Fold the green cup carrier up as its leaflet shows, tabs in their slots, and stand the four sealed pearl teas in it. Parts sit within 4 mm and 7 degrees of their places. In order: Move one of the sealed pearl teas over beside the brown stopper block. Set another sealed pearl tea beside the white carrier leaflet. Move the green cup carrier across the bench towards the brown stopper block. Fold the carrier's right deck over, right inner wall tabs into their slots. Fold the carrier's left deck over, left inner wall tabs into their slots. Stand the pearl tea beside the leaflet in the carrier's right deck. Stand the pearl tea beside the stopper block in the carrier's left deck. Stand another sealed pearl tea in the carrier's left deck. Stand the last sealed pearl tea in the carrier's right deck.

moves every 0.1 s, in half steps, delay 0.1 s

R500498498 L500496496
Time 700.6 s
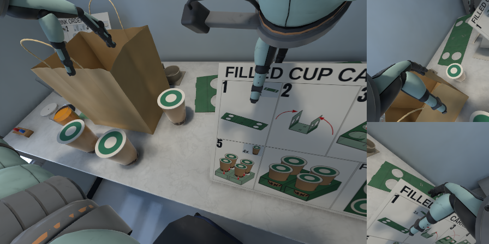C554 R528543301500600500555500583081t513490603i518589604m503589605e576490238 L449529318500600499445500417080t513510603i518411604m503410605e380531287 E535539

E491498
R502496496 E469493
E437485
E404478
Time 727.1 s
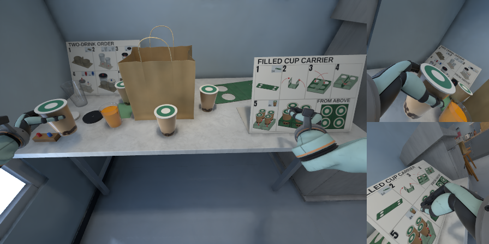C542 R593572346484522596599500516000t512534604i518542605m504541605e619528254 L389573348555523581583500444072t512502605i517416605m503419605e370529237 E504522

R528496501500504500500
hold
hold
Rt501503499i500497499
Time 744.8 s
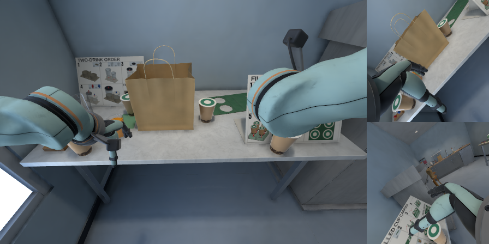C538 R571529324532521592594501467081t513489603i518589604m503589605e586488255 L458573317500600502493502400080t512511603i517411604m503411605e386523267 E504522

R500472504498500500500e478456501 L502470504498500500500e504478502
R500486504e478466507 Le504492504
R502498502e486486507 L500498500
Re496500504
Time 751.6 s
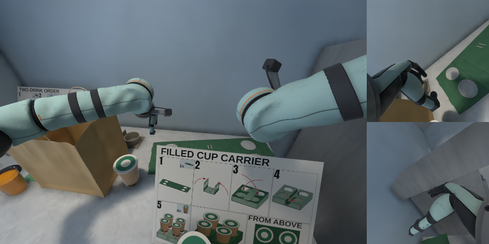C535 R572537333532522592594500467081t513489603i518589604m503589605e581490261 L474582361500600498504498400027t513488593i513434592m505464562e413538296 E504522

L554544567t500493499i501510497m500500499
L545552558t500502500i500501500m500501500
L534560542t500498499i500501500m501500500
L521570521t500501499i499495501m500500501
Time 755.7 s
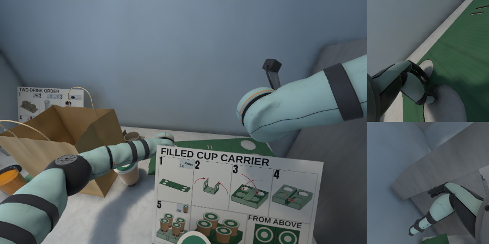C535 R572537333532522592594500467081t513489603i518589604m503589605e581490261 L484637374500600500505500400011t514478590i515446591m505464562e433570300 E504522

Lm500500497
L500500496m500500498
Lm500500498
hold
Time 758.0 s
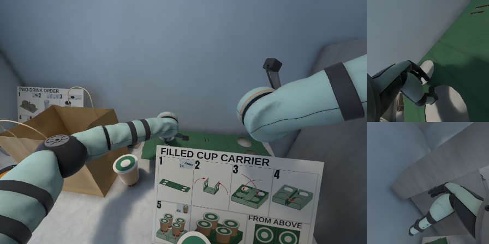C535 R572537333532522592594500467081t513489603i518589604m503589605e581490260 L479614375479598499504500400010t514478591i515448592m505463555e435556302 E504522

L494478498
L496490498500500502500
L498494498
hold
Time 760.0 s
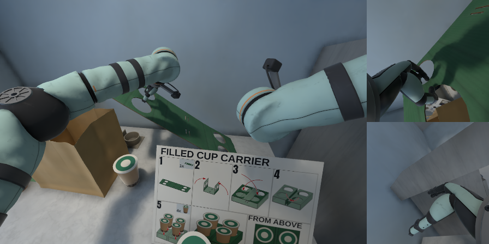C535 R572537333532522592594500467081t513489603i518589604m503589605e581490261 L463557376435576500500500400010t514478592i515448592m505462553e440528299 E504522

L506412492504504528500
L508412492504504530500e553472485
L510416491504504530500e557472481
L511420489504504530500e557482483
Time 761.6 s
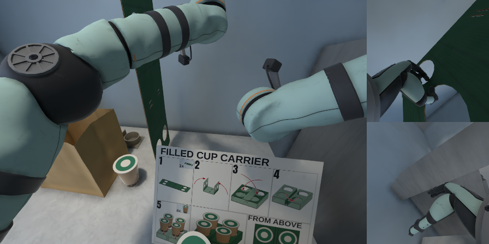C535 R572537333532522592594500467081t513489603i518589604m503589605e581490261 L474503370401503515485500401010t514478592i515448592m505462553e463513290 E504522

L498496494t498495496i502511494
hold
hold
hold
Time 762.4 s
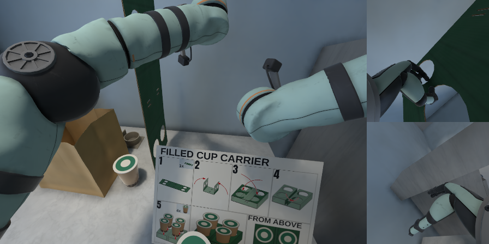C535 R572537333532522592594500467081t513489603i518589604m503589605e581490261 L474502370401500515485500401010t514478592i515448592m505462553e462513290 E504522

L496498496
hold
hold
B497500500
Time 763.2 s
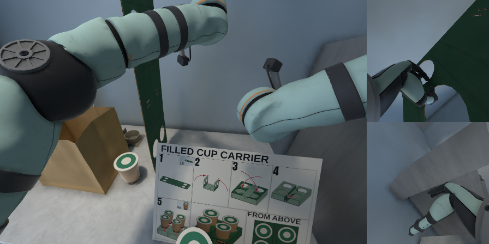C536 R571537332532523592594500467081t513489603i518589604m503589605e580489258 L474503369401500515485499401010t514478592i515448592m505462553e461512288 E504522

B446503500
B440504500
L496504498 B437504500
B438504500
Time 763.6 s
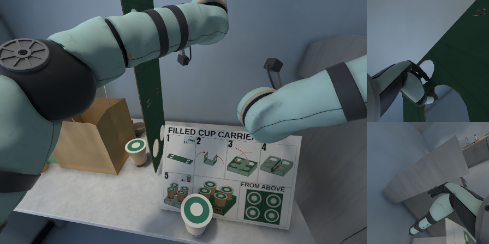C535 R571537332532522592594500467081t513489603i518589604m503589605e581490260 L474502369401500515485500401010t514478592i515448592m505462553e461512290 E504522

B440504500
B445504500
B453503500
B462502500
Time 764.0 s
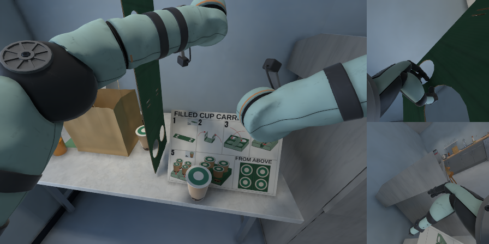C535 R572537333532522592594500467081t513489603i518589604m503589605e581490262 L474502370401500515485500401010t514478592i515448592m505462553e462513291 E504522

B474502500
B487501500
hold
L500500506
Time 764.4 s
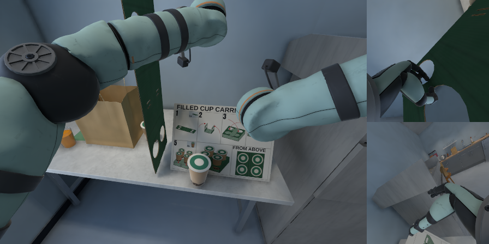C535 R572537334532522592594500467081t513489603i518589604m503589605e581491263 L474502371401500515485500401010t514478592i515448592m505462553e462513293 E504522

hold
hold
hold
hold
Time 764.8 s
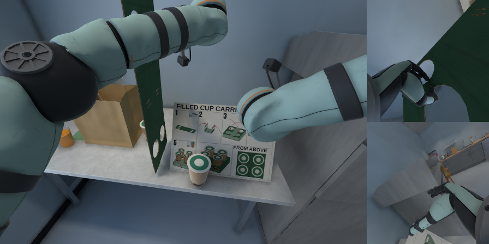C535 R572537333532523592594500467081t513489603i518589604m503589605e581490260 L474502370401500515485500401010t514478592i515448592m505462553e461512289 E504522

hold
hold
hold
R498498496502500502500t500501500i500499500
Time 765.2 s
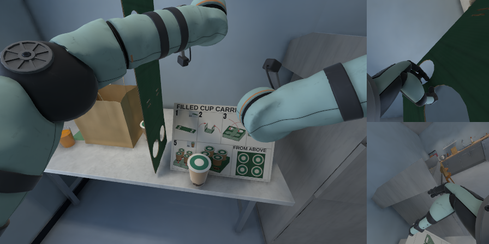C535 R572537333532522592594500467081t513489603i518589604m503589605e581490261 L474502370401500515485500401010t514478592i515448592m505462553e462513290 E504522

R496502496509502510500m500499500e509512510 L497496486500496500500
R494510496517502519500e519524517 L499498476500490500500
R492522498532504536500i500503499e527534525 L498504466500482498500
R490532499543508552500e521530523 L492506460500478496500
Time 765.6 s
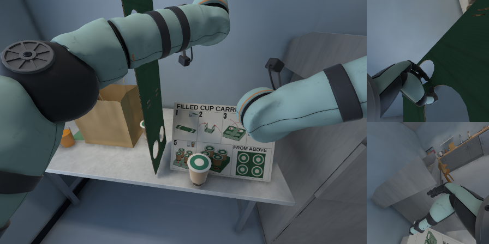C535 R571538333531519593594510466081t513490603i518585606m503589605e583492262 L474502368401500512488500401010t514478592i515448592m505462553e463513290 E504522

R488538497549512559500e511524519 L472508465500480492500
R486538495551516563500 L444510473499484486500
R486538493550520563500 L419512484501490482500
R485538491548524564500 L403514493501496478500
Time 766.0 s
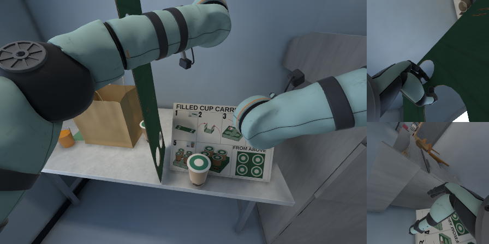C535 R569546332536502593575560471081t513490603i518587605m503589605e585497265 L469504361400506498502500400010t513478591i515448592m505462553e458512291 E504522

R487538489548526566500 L398516496499498476500
R491538486546530566500 L400518495499498478500
R493538484542534566500 L404522497501498478500
R491536486540536564500 L406524497501500478500
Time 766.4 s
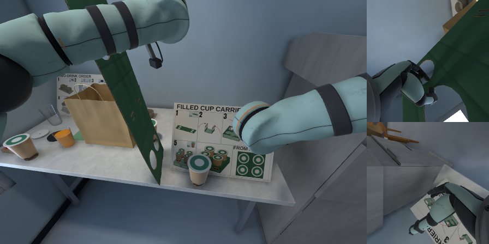C535 R568555330556494583529595487081t513490603i518587605m503589605e588499267 L448509359402522497503500400010t513478591i515448592m505462553e436511292 E504522

R489536487538538564500 L408528497499500478500
R489536485538540564500 L408534499499498478500e421516484
R489536487536542564500 L412542501499498478500e425520482
R487534487534544564500 L414544501499500478500e427524480
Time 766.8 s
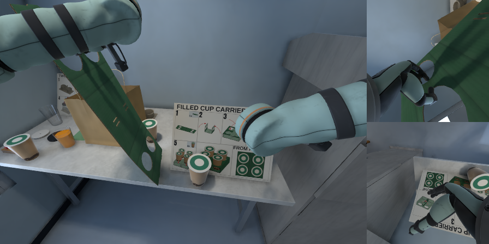C535 R566564327577507563480597513081t513490603i518587605m503589605e591502268 L428516359407537497504501400010t513478591i515448593m505462553e416513288 E504522

R487530487530548564500 L414542499499500480500
R485526485527550563500 L416542497499500480500
R483524485527550563500 L418548496499500478500
R481524487525552563500 L422552496499500478500
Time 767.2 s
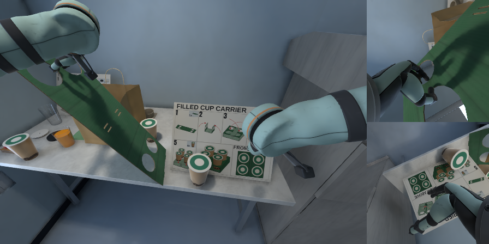C535 R563573323585537537448572546081t513490603i518587605m503589605e595504266 L409527358414551497504500400010t513478591i515448593m505462553e400518281 E504522

R481520491523554563500 L424556498501500480500
R482516493521554561500 L426558498501500480500
R484514495519556561500 L428562498499500478500
R484510495519556561500 L432564498499500478500
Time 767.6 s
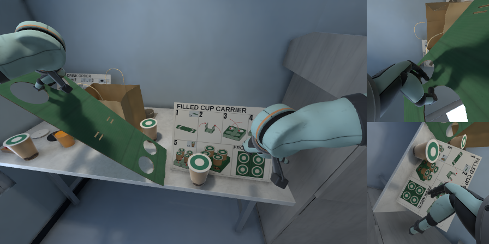C535 R559579320569571514448536577081t513490603i518587605m503589605e600506265 L392540357424564497504500400010t513478591i515448593m505462553e388524273 E504522

R484506497517556561500 L434566498501500478500
R484502499515558559500 L438568497501500478500
R486498501513556557500 L440572499499500480500
R488496503511550551500 L442574499499500480500
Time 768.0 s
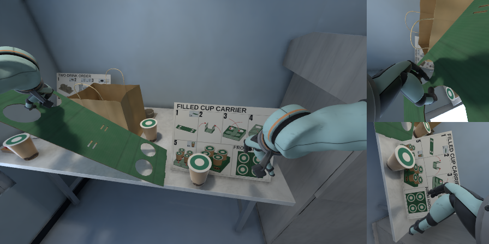C535 R553582319533595500477508597081t513490603i518587605m503589605e605509262 L378556357435576498504500400010t513478591i515448593m505462553e380530265 E504522

R492496502508538540500e512504491 L448576497501500478500
R496496500505526526500 L452578497501502478500
R500496498503514514500 L452582497501502478500
L456584498501500478500
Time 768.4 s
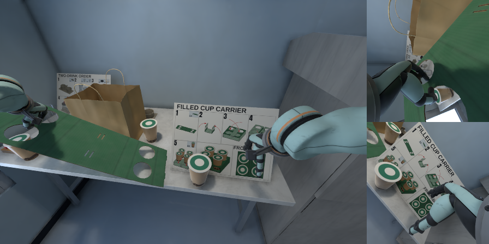C535 R550582320502600499506500600081t513490603i518587605m503589605e608511260 L366574356448586498504500400010t513478591i515448593m505462553e377534261 E504522

L462584500501500478500e500518506
L466586500501500478500e501524512
L472588498501500478500
L476590497501500478500
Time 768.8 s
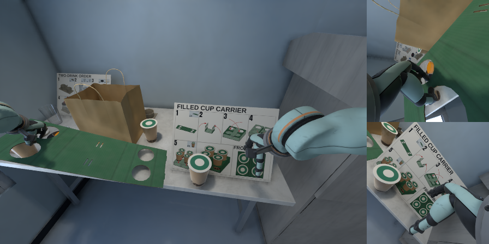C535 R550582320500600500508500600081t513490603i518587605m503589605e609511260 L357594356463593498504500400010t513478591i515448593m505462553e376539261 E504522

L480586499501500480500
L486580499501500482500
L492570496501502484500
L496560496501502486500
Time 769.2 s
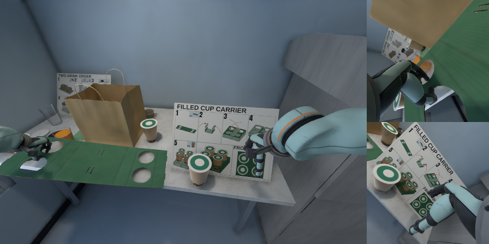C535 R550582320500600500508500600081t513490603i518587605m503589605e609511260 L353614356478598499504500400010t513478591i515448593m505462553e376548264 E504522

L498552496499500488500
L500544498499500488500t500495497
L500530498502500492500
L502518496502500496500
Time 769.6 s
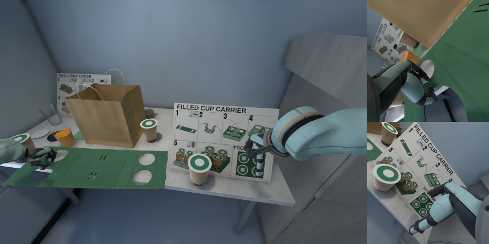C535 R550582320500600500508500600081t513490603i518587605m503589605e609511260 L352627356489599499503500400010t513478591i515448593m505462553e378558267 E504522

L502506496t500496497i502510494
L502498498t501499498i502508496
Lt500500498i501507496
Lm500501501
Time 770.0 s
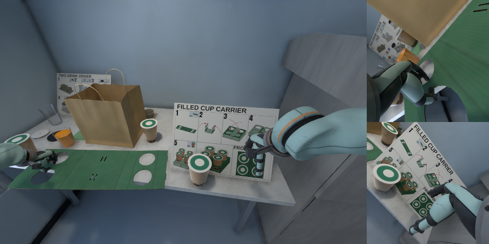C535 R550582320500600500508500600081t513490603i518587605m503589605e609511260 L352630356491600500503500400010t513478592i515448592m505462553e379561268 E504522

Lt500499499
Li501506497
L504494498
L506492500
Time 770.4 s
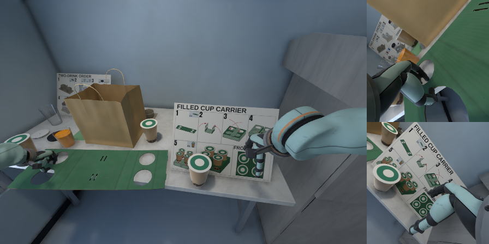C535 R550582320500600500508500600081t513490603i518587605m503589605e609511260 L352630356490600500503500400011t513480591i515449592m505463554e379561268 E504522

R504498498 L506492500
hold
hold
hold
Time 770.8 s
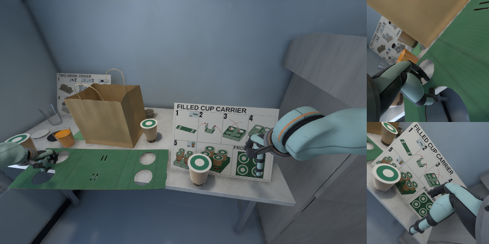C535 R551582320500600500508500600081t513490603i518587605m503589605e609511260 L352630356490600500503500400011t513480592i515449592m505463554e379560268 E504522

L504498498500498498500
L504502500
L506506502500498496500
L508508502500498492500t501497498m500500501
L508510504500498492500t501496498i501506497
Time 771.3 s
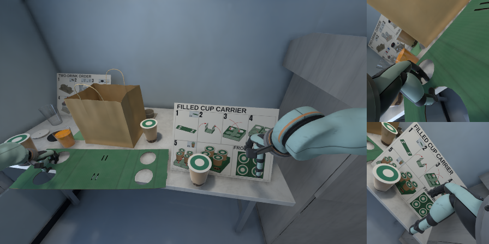C535 R551582320500600500508500600081t513490603i518587605m503589605e609511260 L353631357492600500505500400011t513480592i515449592m505463554e380562269 E504522

L506512504502496494500t501495497i501507496m500499500
L506512504502496494500t501495497i502508496m500499499
L506510502t501494497i502509495
L504506500500500496500i502510495m500500499
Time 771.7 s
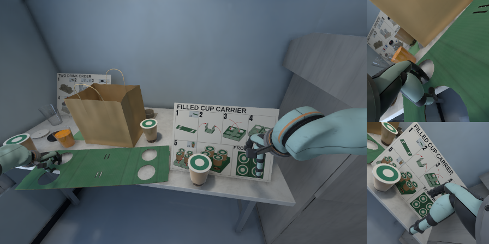C535 R551582320500600500508500600081t513490603i518587605m503589605e609511260 L354635358498600500507500400010t513479592i515448592m505462554e382566271 E504522

L502500498
Lt501494496
hold
hold
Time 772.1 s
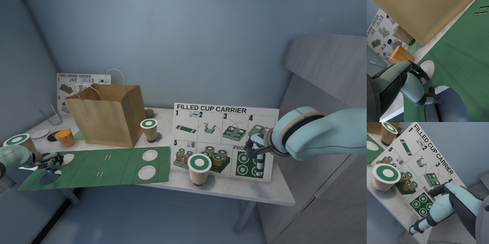C535 R551582320500600500508500600081t513490603i518587605m503589605e609511260 L354636358500600500507500400010t513478592i515448593m505462553e383568273 E504522

L502496496
L500496494
L498496492
L498496492502502500500t500496498i501508496
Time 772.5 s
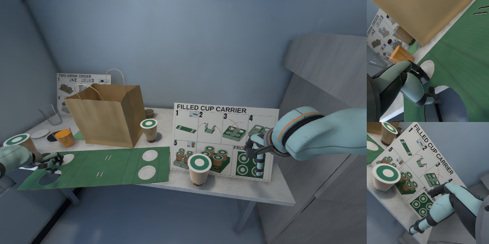C535 R551582320500600500508500600081t513490603i518587605m503589605e609511260 L354636358500600500507500400010t514478592i515448593m505462553e383568272 E504522

L500496492t500499499i500503499
L500496494500502500500t500501500i500499500
L502496494t500502500
Lt499503500i500497500
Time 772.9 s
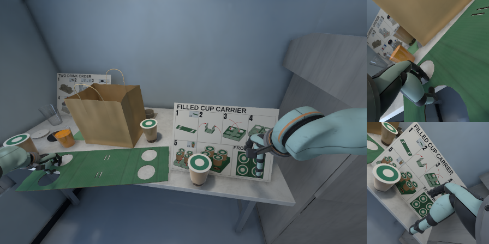C535 R551582320500600500508500600081t513490603i518587605m503589605e609511260 L353636357500600500505500400010t514478592i515448593m505462553e383568271 E504522

L502496496t499503500i500497500
Lt499505500i499492500m500501502
Lt500509499i499488499m500501505
L504494496t500510500i498487499m500501506
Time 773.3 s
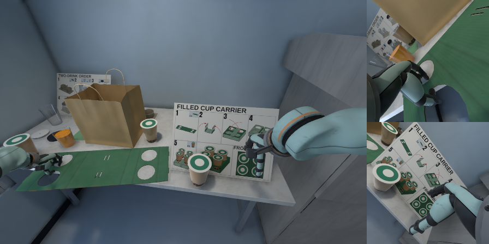C535 R551582320500600500508500600081t513490603i518587605m503589605e609511260 L353636357500600500505500400016t513482592i515444593m505462553e382568271 E504522

Lt500506500i499492499m500500505
L502494494t500502499m500500504
L502488494t500499499m500500503
L504478494
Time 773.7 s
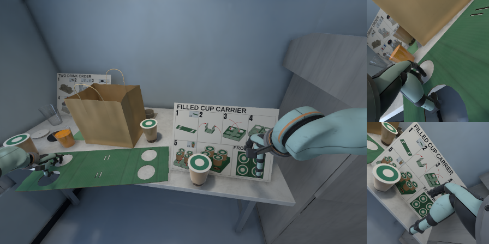C535 R551582320500600500508500600081t513490603i518587605m503589605e609511260 L353636357500600500505500400030t513491591i513432592m505463560e382568271 E504522

L506460494
L512446491m500500501e483456489
L525434481500502500500
L544424470
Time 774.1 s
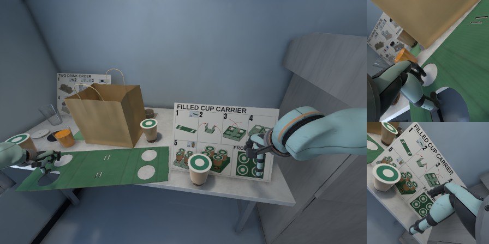C535 R551582320500600500508500600081t513490603i518587605m503589605e609511260 L355629356500600500505500400029t513490591i513431592m505464562e379561267 E504522

L566422458500504500500
L584426453500506498500
L602440452498506498500
L614454456498506498500
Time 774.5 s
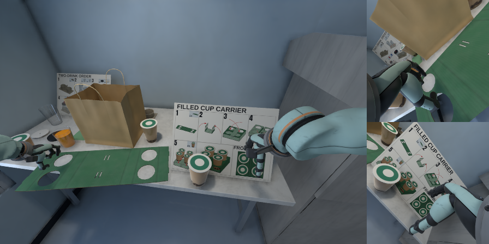C535 R551582320500600500508500600081t513490603i518587605m503589605e609511260 L368614349499600501503501400029t513490591i513431592m505464563e373544256 E504522

L620464459498506498500
L624472459498506500500
L626474459500506500500
L628474461500506498500
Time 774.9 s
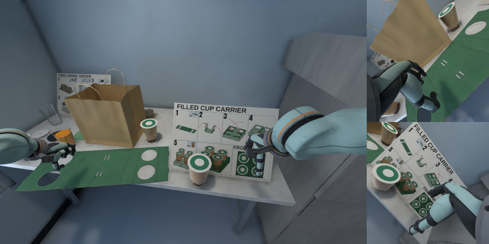C535 R551582321500600500508500600081t513490603i518587605m503589605e609511260 L393606341499600500499500400029t513490591i513431592m505464563e372537251 E504522

L628474461
L626474461500504500500e516500537
L620476461500506500500
L610476464
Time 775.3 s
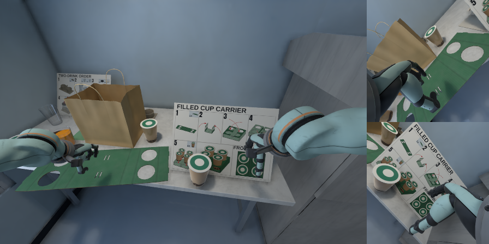C535 R551582321500600500508500600081t513490603i518587605m503589605e609511260 L421601334499600500495500400029t513490591i513431592m505464563e373537255 E504522

L585482471500504498500
L555488481
L526492491
L508496496
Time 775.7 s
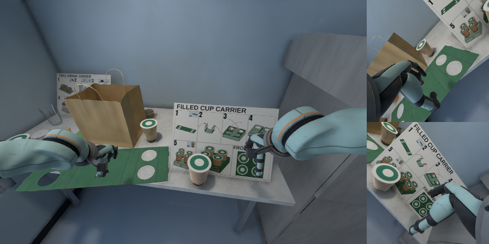C535 R550582320500600500508500600081t513490603i518587605m503589605e608511260 L440598329500600501493501400029t513490591i513431592m505464563e377538264 E504522

hold
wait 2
L500496498
L498498498
hold
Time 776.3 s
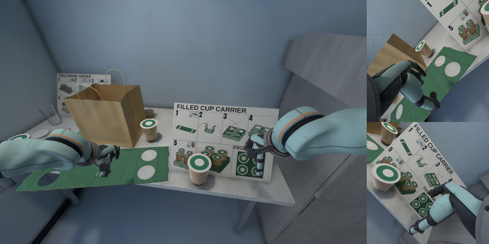C535 R551582320500600500508500600081t513490603i518587605m503589605e609511260 L441598329500600500493500400029t513490591i513431592m505464563e377539264 E504522

hold
hold
B499502501
B498510502
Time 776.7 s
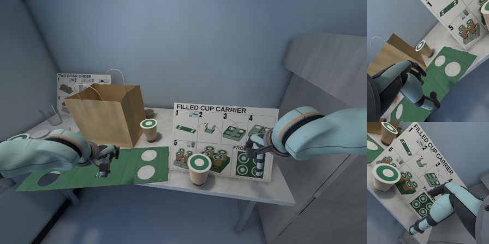C535 R550582320500600500508500600081t513490603i518587605m503589605e609511260 L441598329500600500493500400029t513490591i513431592m505464563e377539264 E504522

R498496496 B497520504
B496530506
B494540508
B493548510
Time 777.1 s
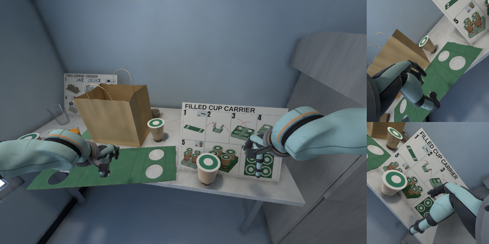C535 R550582320500600500508500600081t513490603i518587605m503589605e609511260 L440598329500600500493500400029t513490591i513431592m505464563e378539265 E504522

B492554512
B491560513
B490564513
B490565514
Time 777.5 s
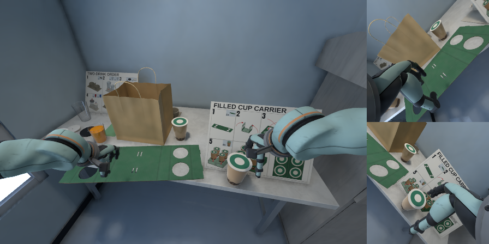C535 R550582320500600500508500600081t513490603i518587605m503589605e608511260 L440598329500600500493500400029t513490591i513431592m505464563e377539264 E504522

B490565514
B490564513
B491561513
B492555512
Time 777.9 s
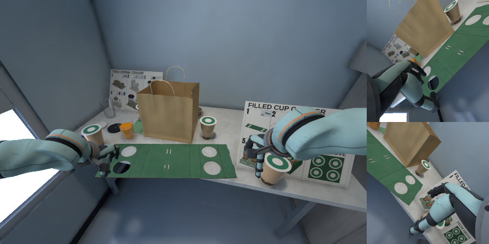C535 R551582320500600500508500600081t513490603i518587605m503589605e613511260 L441598329501600500493500400029t513490591i513431592m505464563e382539265 E504522

B493548510
B494540508
B495530506
B497520505
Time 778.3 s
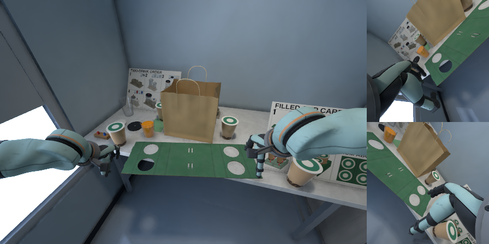C535 R551582320500600500508500600081t513490603i518587605m503589605e612511260 L441598329501600500493500400029t513490591i513431592m505464563e381539265 E504522

B499510503
hold
hold
hold
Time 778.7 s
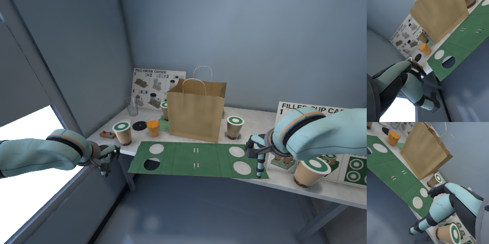C535 R551582320500600500508500600081t513490603i518587605m503589605e609511260 L441598329500600500493500400029t513490591i513431592m505464563e378539265 E504522

hold
hold
hold
hold
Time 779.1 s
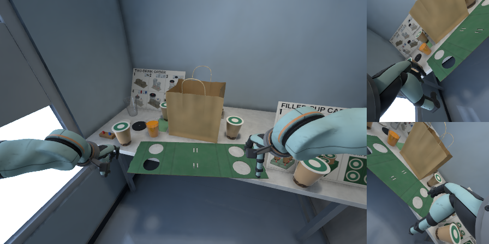C535 R550582320500600500508500600081t513490603i518587605m503589605e609511260 L441598329500600500493501400029t513490591i513431592m505464563e378539264 E504522

hold
hold
Ri499501499m500491500
Ri497502499m500473494
